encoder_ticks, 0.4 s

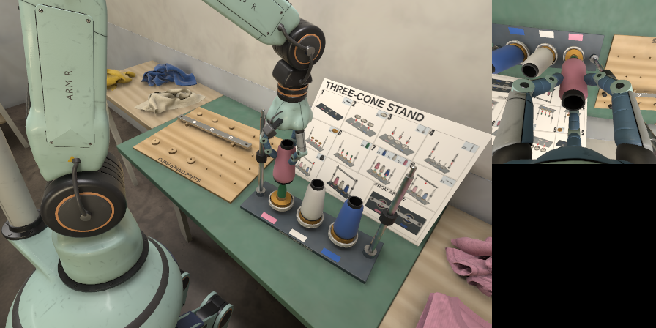R joints 34 2 116 7 53 -98, 313 -208 984, 0 0 -100, 50 87 0, 37, tips 0 -27 146, 22 13 146, -24 14 146. Torso joints 210. Base. Camera -157 -409 1397, 62 42 -66, 55 -84 -1
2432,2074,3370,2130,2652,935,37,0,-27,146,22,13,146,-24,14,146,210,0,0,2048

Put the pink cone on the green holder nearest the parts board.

2428,2101,3385,2135,2615,928,22,0,-11,139,2,1,135,-4,1,136,210,0,0,2048
